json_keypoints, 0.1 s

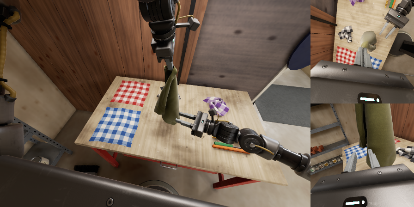R 460 -46 1046, 29 94 -15, 96 -30 0, 34. L 534 31 1280, 26 -21 -94, -97 -3 -26, 2. Base. Camera 125 14 1538, 63 12 -77, 18 -98 0
{"right": {"points": [424.9, -159.2, 1063.8, 434.1, -37.8, 1045.7, 485.9, -53.9, 1045.8]}, "left": {"points": [502.9, 55.9, 1393.5, 523.5, 30.9, 1277.5, 544.6, 31.6, 1283.1]}, "base": [0.0, 0.0, 0.000]}

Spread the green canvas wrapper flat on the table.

{"right": {"points": [436.6, -147.2, 1062.2, 441.9, -25.2, 1048.4, 492.8, -38.8, 1048.5]}, "left": {"points": [503.0, 55.8, 1393.5, 524.5, 30.9, 1277.7, 543.8, 31.5, 1282.9]}, "base": [-0.1, 0.0, 0.000]}
